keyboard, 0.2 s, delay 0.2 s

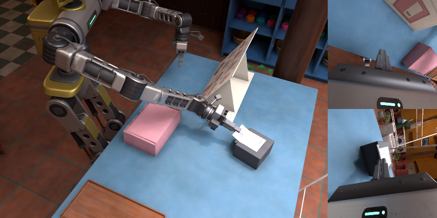R 310 936 832, 86 32 -40, 25 -94 -22, 0. L 93 890 1213, -2 97 -24, -10 -24 -96, 0. Base. Camera 1023, 1 70 71, 100 -1 0

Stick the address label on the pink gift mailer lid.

R> a5 r24 w2
